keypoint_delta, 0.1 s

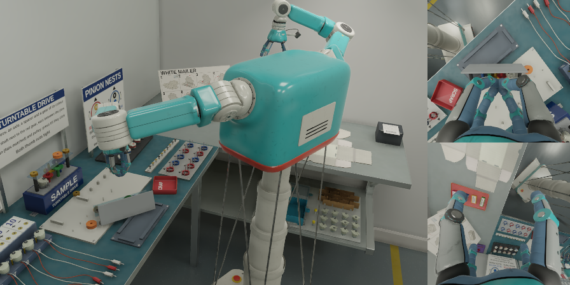R 292 481 1756, -2 100 0, -71 -1 -70, 126, tips 0 -73 123, 72 0 123, 0 72 123, -72 0 123. L -288 749 1173, 16 95 -28, -25 -23 -94, 1, tips 0 7 119, 5 0 119, 0 -7 118, -5 0 120. Base. Camera 925, 2 46 89, 100 -5 0

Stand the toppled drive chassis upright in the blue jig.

R500500500 L500500500499499496501501504t500503501i503500501m500498501r499500502 B500500500
